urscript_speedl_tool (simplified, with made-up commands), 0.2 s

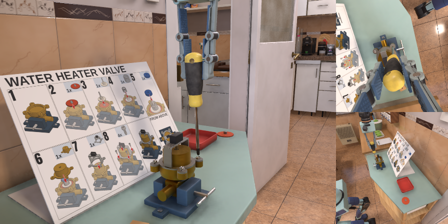R 54 46 552, 0 100 0, 82 0 -58, 33. Base. Camera 1157, -1 23 97, 100 3 0

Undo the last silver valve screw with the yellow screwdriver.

speedl(in_tool([0.003, 0.001, 0.025, 0.00, 0.00, 0.72]), a=5)
rq_move(212)
set_base([0.000, 0.000, 0.00])
